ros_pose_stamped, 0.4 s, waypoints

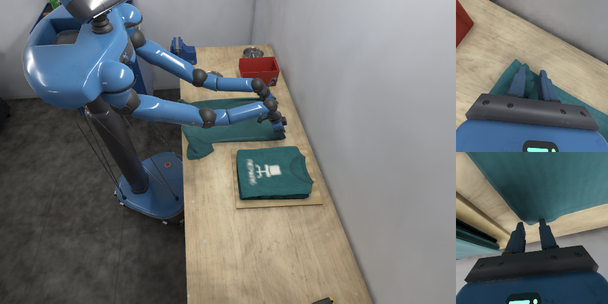R 813 -153 911, 45 -10 -89, 21 98 0, 31. L 827 102 913, 61 20 -77, 31 -95 0, 28. Base. Camera 362 -1005 1991, 10 58 -81, 99 -13 3
right_pose: {position: {x: 0.8133, y: -0.1533, z: 0.9113}, orientation: {x: 0.100, y: 0.966, z: -0.026, w: 0.236}}
right_gripper: {position: 0.0306}
left_pose: {position: {x: 0.8270, y: 0.1015, z: 0.9128}, orientation: {x: -0.928, y: -0.146, z: -0.338, w: 0.054}}
left_gripper: {position: 0.0279}
base: {forward: 0.0000, left: 0.0000, turn_left: 0.000}

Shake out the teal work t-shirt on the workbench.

right_pose: {position: {x: 0.8152, y: -0.1536, z: 0.9033}, orientation: {x: 0.100, y: 0.966, z: -0.025, w: 0.238}}
left_pose: {position: {x: 0.8270, y: 0.1015, z: 0.9048}, orientation: {x: -0.928, y: -0.146, z: -0.338, w: 0.054}}
base: {forward: 0.0000, left: -0.0001, turn_left: 0.000}
